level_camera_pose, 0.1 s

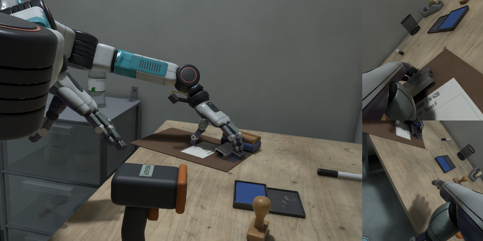R -199 234 644, -24 97 -6, 94 24 24, 93, tips 15 -10 122, 27 140 92, 4 150 97, -18 142 92, -38 121 81. L 120 346 988, 6 100 -3, -85 7 53, 93, tips 15 25 115, 22 -121 108, 4 -125 110, -12 -122 109, -29 -115 88. Camera 359, 2 26 96, 100 -7 0
R450558411476597494594524524093t500500500i500500500m500500500r500500500l500500500 L530586497506600497415507553093t500500500i500500500m500500500r500500500l500500500

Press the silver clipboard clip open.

R451559411476597494594525523093l500499500 L529591497498600501415498553093i500503502m500506504r500502501
